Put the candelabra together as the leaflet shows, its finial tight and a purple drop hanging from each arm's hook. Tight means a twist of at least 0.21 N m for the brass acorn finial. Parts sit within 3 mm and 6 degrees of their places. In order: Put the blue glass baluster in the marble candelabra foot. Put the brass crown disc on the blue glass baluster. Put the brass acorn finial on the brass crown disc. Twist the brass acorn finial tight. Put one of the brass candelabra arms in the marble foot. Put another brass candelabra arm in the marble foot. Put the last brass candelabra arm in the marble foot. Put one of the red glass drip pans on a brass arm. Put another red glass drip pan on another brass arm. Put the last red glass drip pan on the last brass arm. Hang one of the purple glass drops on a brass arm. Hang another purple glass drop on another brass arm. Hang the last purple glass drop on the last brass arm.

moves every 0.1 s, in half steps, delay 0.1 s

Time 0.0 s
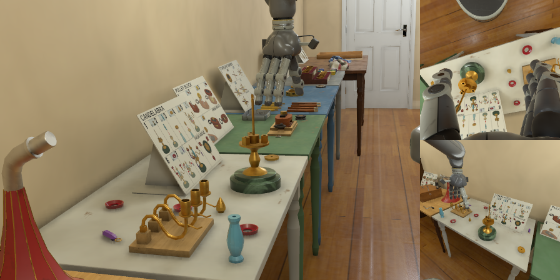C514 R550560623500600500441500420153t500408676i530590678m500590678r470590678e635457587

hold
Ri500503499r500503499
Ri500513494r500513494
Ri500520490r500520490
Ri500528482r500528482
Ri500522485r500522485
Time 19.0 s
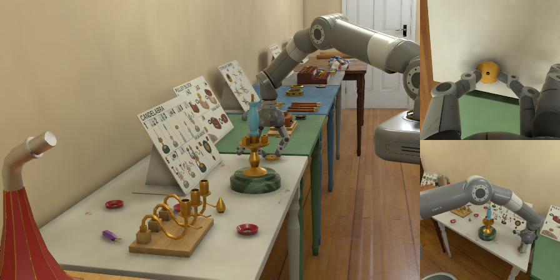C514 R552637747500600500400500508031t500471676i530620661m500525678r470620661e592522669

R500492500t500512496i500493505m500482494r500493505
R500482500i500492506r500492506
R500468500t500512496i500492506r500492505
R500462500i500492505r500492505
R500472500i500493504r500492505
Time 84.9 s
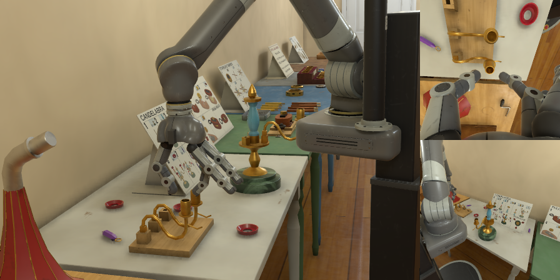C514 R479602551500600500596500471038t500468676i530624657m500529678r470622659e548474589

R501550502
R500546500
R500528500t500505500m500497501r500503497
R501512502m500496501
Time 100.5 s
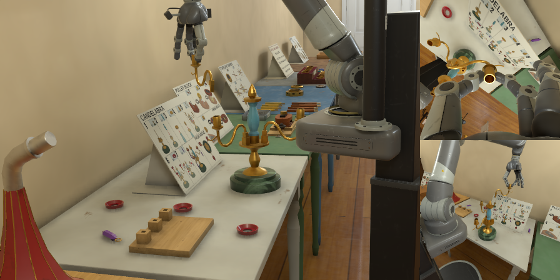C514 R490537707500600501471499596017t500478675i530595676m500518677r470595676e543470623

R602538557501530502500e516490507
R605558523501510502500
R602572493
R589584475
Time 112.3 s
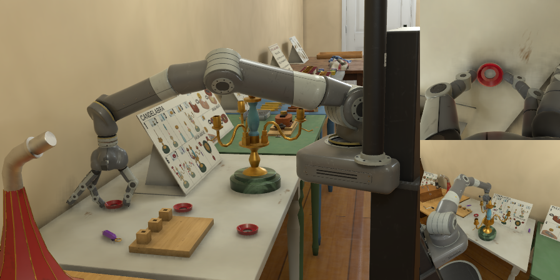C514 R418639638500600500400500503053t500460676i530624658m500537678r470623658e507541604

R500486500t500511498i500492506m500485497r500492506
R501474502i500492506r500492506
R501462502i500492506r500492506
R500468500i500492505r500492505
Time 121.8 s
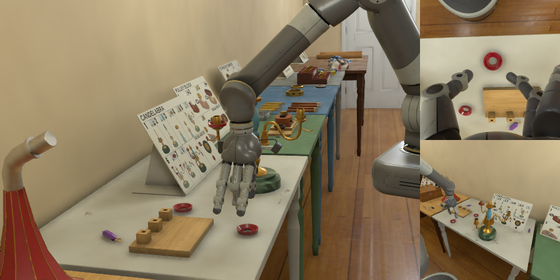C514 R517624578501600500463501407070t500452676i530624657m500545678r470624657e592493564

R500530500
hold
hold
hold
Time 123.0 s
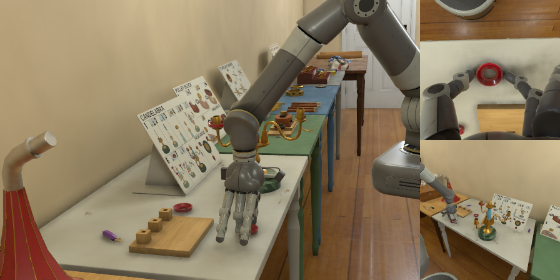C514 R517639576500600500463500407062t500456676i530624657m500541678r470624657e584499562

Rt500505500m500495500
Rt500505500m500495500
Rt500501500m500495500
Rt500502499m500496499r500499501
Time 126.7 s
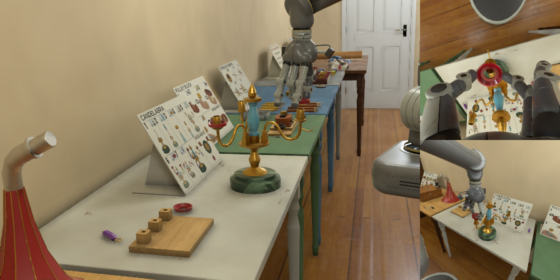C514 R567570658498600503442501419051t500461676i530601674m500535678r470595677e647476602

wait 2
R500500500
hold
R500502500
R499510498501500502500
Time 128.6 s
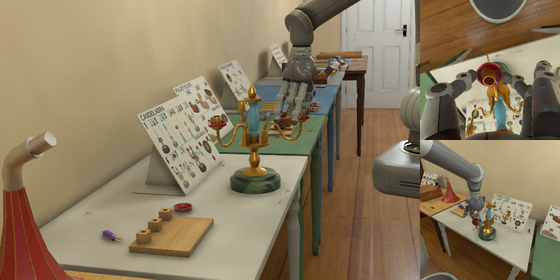C514 R567582658497600503441501419051t500461676i530601674m500535678r470595677e642476600

R500498500t500498500m500501500
Rt500497500m500502500
Rt500496500m500503500
Rt500492500i500507496m500508500r500509496
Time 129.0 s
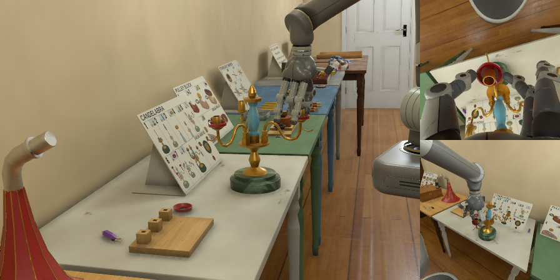C514 R567581658497600503441501419055t500459676i530602674m500537678r470595677e642476600

Rt500495500i500513491r500517491
R500496500i500511492m500505500r500521487
R501472497i500510493r500518488
R499444489t500498500i500512491m500502500r500514489
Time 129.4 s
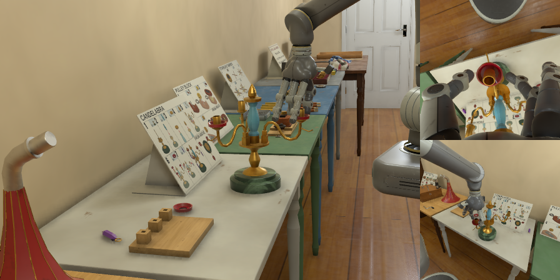C514 R567581658497600503441501419067t500454676i530611668m500544678r470609669e642476600

R484424468500506500500i500511491r500509492
R466418443500512500500r500506495
R438428427499518498500
R418446422498524497500i500504496
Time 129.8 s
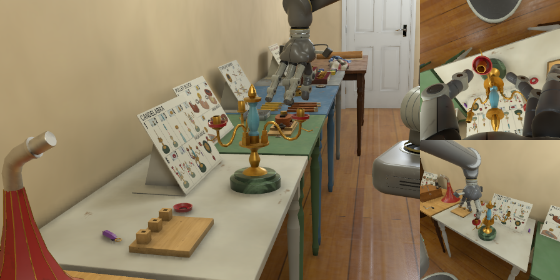C514 R561564649496600504436501423070t500452676i530621660m500545678r470624657e649476602

R396472425498526497500
R384494432497526499500
R381514443497524499500i500504496
R381530455497524499500i500503497
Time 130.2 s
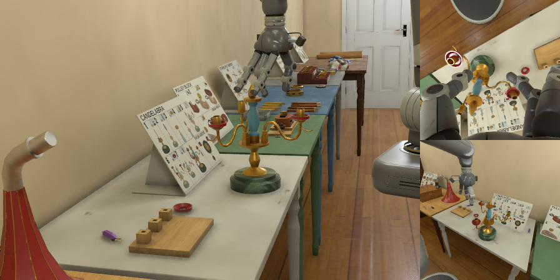C514 R538558634499600503422501437070t500452676i530621660m500545678r470625657e626476592

R381546463498524501500e371534446
R382556470499522503500
R386566477499522503500i500503497
R392576483497522504500
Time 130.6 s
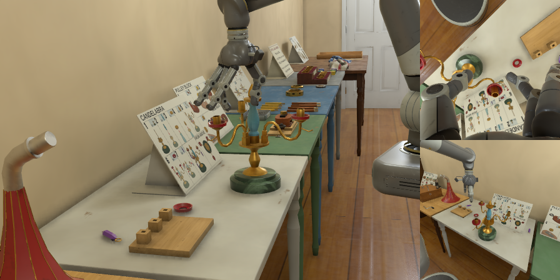C514 R512569626501600503412502452070t500452676i530620661m500546678r470625657e597486582

R397584489497522504500
R403590490499522503500i500503497
R409598493499522503500e408576492
R417606496497522504500i500503497e415580495
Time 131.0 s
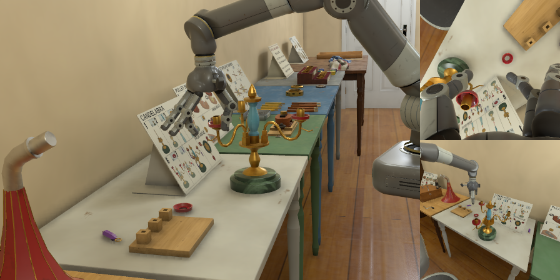C514 R490587623502600501405502468070t500452676i530619662m500546678r470625657e574502580

R429612501497522504500i500503497
R439618502499520503500i500506494
R453624501500514504500
R466622501500508504500
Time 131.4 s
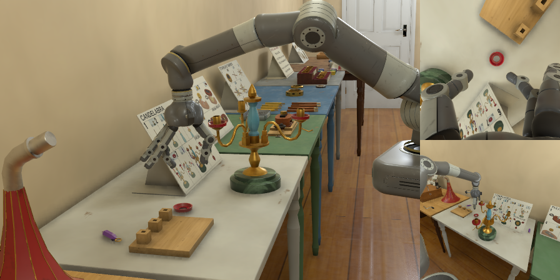C514 R475612623502600500402502483070t500452676i530618663m500546678r470625657e559520582

R483598503e471550498
R495572503
R501540502
hold
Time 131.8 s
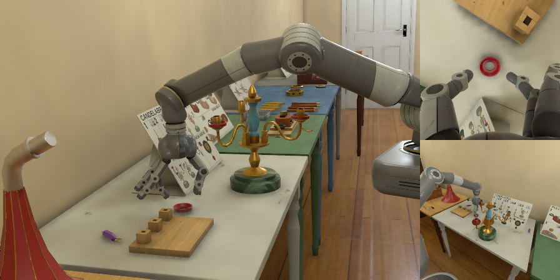C514 R472631623501600500401501485070t500452676i530619662m500546678r470625657e554528582

hold
hold
R501520497
R501536497
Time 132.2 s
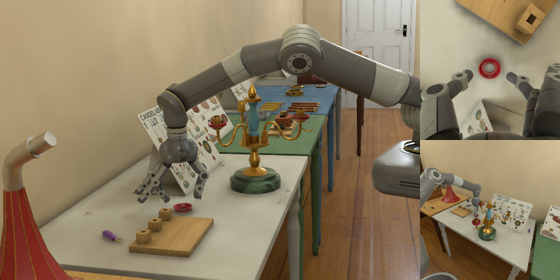C514 R472632623500600500401500485070t500452676i530619662m500546678r470625657e554528582

R500534500
R501520502t500504500m500496500
R501510502t500505500m500495500
Rt500505500m500495500
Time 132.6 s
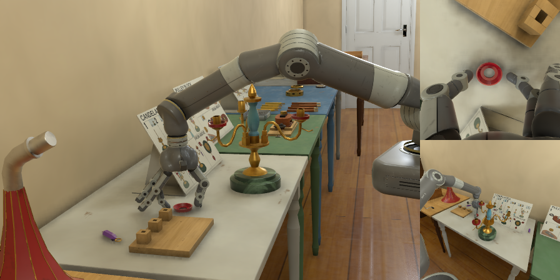C514 R472638623500600500401500485070t500452676i530619662m500545678r470625657e553531582

R499502498t500505500m500495500
Rt500505500m500495500
Rt500505500m500495500
Rt500505500m500495500
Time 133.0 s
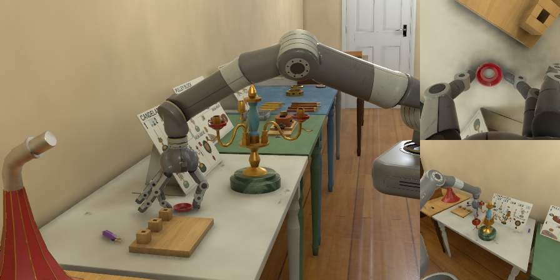C514 R472639623500600500401500485057t500459676i530619662m500539678r470625657e553531582

Rt500506500m500495500
Rt500501500m500498500
Rt500504499i500505496m500492498r500499501
R501500502t500507498i500501499m500486497r500495505
R501492502t500510497i500496503m500484496r500491508
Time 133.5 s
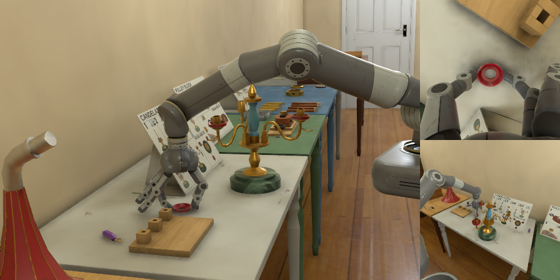C514 R472639623500600500401500485053t500461676i530619662m500537678r470625657e553531582

R500482500i500492506r500491507
R500468500t500511498i500493505m500484497r500492506
R500462500i500496502r500492506
R500474500i500499500r500492505
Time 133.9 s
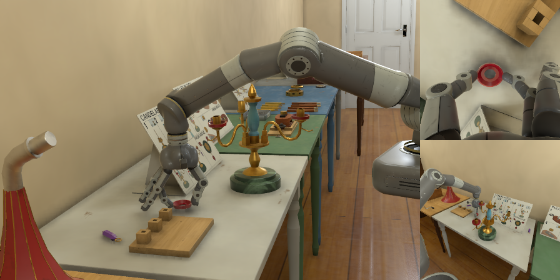C514 R472634623500600500401500485051t500462676i530608670m500536678r470614666e554528582

Rm500484496r500492505
R500500500
Ri500505497r500493504
R501498502
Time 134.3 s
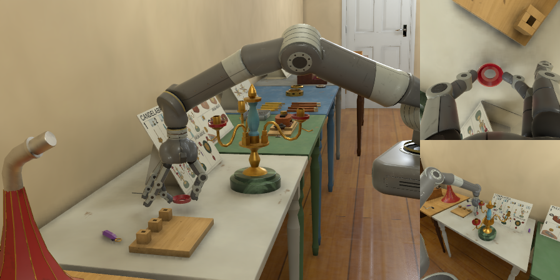C514 R472632623500600500401500485051t500462676i530603674m500536678r470606671e555528582

R501494502r500494503
R500486500e500490496
R500478500r500497501e498480497
R500470500r500497501e499470498
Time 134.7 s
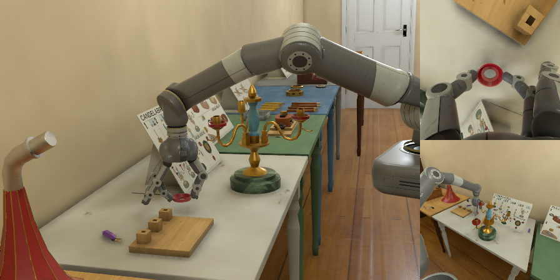C514 R472630623500600500401500485051t500462676i530608670m500536678r470599675e555525581

R500464500r500496501e500464500
R500456500e500458500
R502448499e503454501
R502454499e503458501
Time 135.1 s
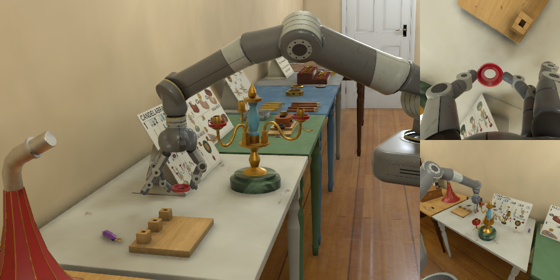C514 R472621623500600500401500485051t500462676i530608670m500536678r470595676e555516581

R500464500e500464500
R500462500e500462500
R500460500e500462500
R500462500e500464500
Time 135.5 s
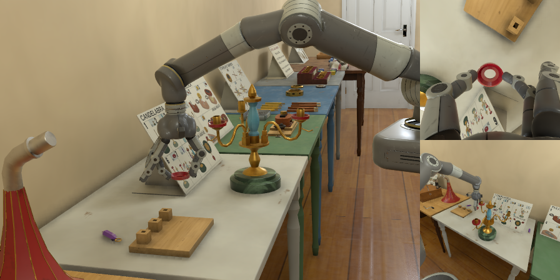C514 R472612623500600500401500485051t500462676i530608670m500536678r470594676e555508581

R500466500e500464500
R500466500e500464500
R501464502e500462500
R501458502e500460500
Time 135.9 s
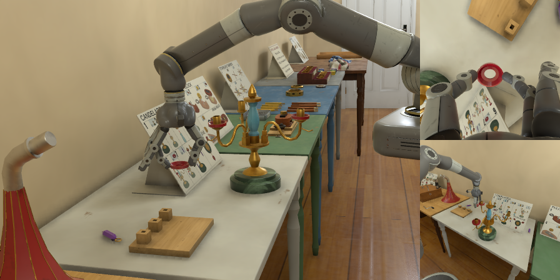C514 R472604623500600500401500485051t500462676i530608670m500536678r470594676e555499581

R500460500e500460500
R500458500e500460500
R500460500e500460500
R500458500e500458500
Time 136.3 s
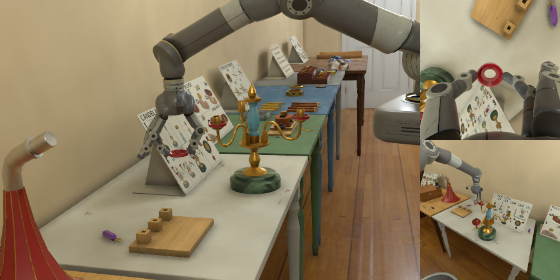C514 R472594623500600500401500485051t500462676i530608670m500536678r470594676e555490581

R502458499e500458500
R500460500e500460500
R500462500e500462500
R501460502e500460500
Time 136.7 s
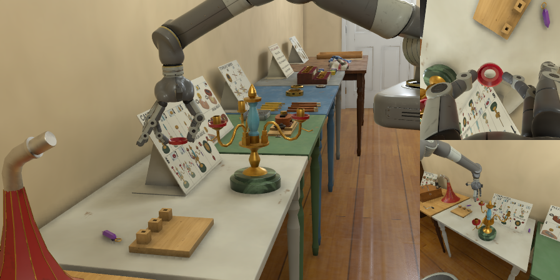C514 R472586623500600500401500485051t500462676i530608670m500536678r470594676e555481581

R501458502e500458500
R500456500e500458500
R500458500e500460500
R500460500e500460500
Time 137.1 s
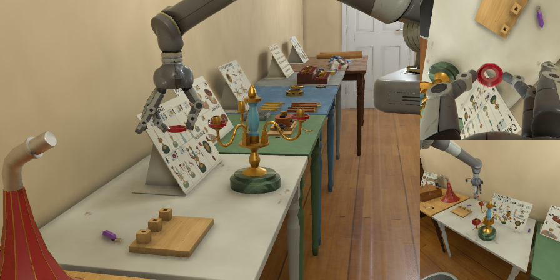C514 R472576623500600500401500485051t500462676i530608670m500536678r470594676e555472581

R502460499e500460500
R502462499e500462500
R500466500e499464498
R500472500e497466499
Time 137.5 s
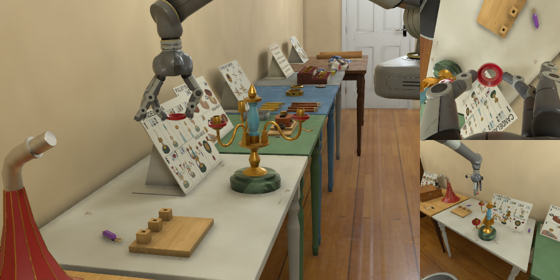C514 R472568623500600500401500485051t500462676i530608670m500536678r470594676e555464581

R500482500e497476499
R501492502
hold
hold
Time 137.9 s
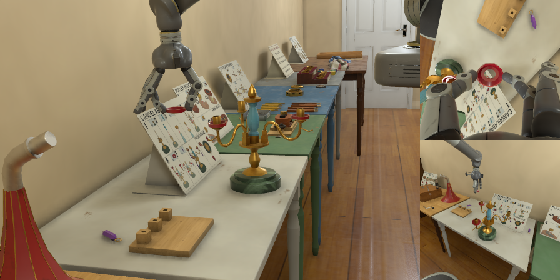C514 R472565623500600500401500485051t500462676i530608670m500536678r470594676e554460581

hold
hold
R512486521
R527476544500498500500
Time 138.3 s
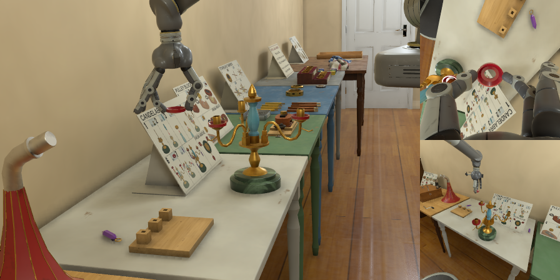C514 R472564623500600500401500485051t500462676i530608670m500536678r470594676e555460581

R546476578498486501500
R561484601498474501500
R565490612500466500500e519468558
R565494612499460498500e516478562
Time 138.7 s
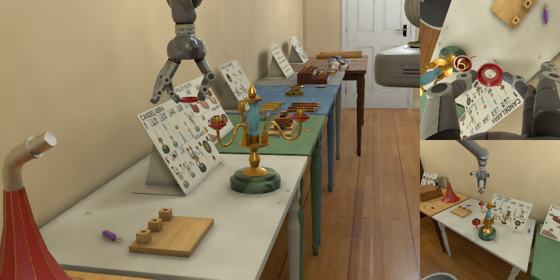C514 R485560645499600500405499468051t500462676i530608670m500536678r470594676e559451593

R565496612497460499500e520480569
R568498613498460501500e520484573
R568500613500460500500
R567502612499462498500
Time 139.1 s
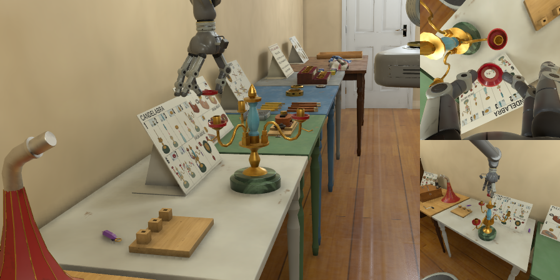C514 R500560670500600498420499440051t500462676i530608670m500536678r470594676e564448609

R565506612499462498500
R565508612498462501500
R565512612498468501500e519516574
R565516608500478500500e515524567
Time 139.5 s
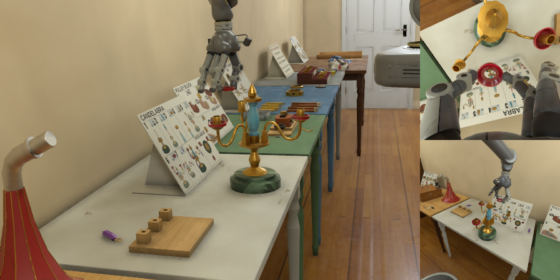C514 R515562695501600497440498420051t500462676i530608670m500536678r470594676e569450627

R552520588500490500500e513526559
R539524565
R522530536
R508534509
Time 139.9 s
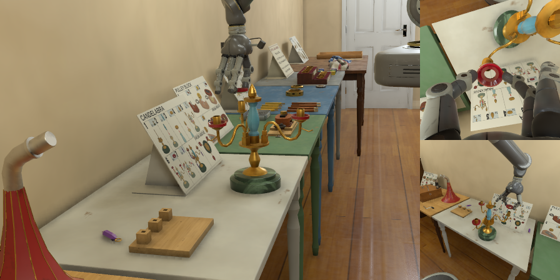C514 R524567710501600496444497417051t500462676i530608670m500536678r470594676e571455637

R499524498
R499512498
hold
hold
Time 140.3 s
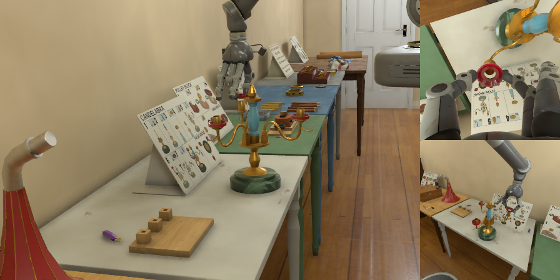C514 R524571710501600497444498417051t500462676i530608670m500536678r470594676e570457638

R500500500
hold
hold
R502508499500498500500
R502518499
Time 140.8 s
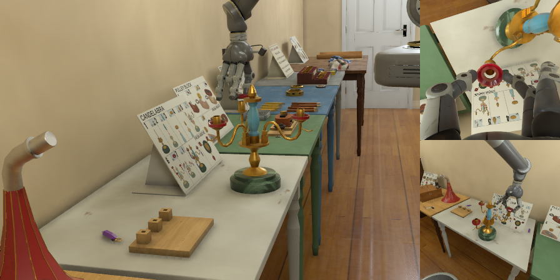C514 R524571710501600497444498417051t500462676i530608670m500536678r470594676e570457638

R500526500
R500528500
R501530497
R501530497
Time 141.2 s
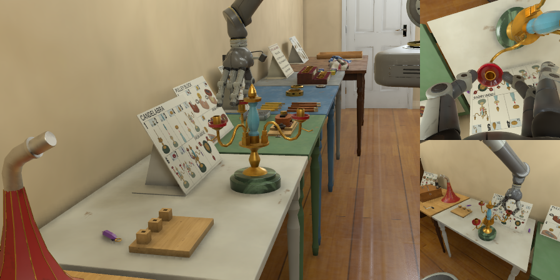C514 R524578710501600497445498417051t500462676i530608670m500536678r470594676e569460639

R500524500500500500500
R500514500
R500506500
hold
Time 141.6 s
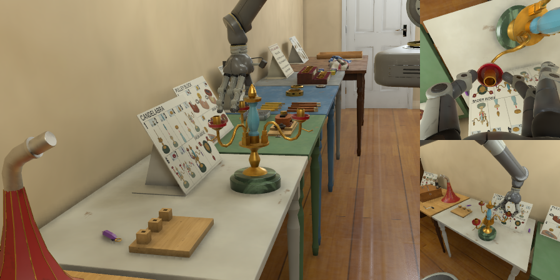C514 R524582710501600497445498417051t500462676i530608670m500536678r470594676e569462640

hold
R500500500t500505499m500492499
Rt500499500m500499500
Rt500498500m500501500
Rt500497500m500503500
Rt500497500m500504500
Rt500493500i500505497m500507500r500509496
R500498500i500507495r500516492
